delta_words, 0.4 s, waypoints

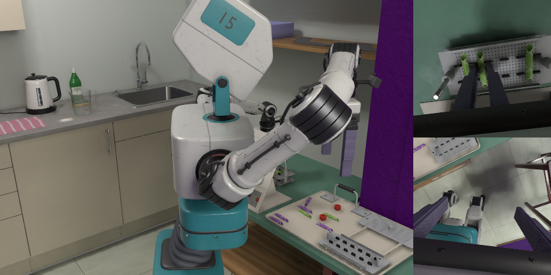R 312 415 968, 0 100 0, 6 0 -100, 128. L 255 767 1766, 0 100 0, 58 0 -81, 18. Base. Camera 821, -1 34 94, 100 2 0

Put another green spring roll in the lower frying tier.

L right 17 up 46 near 12 cw 3 B500500500
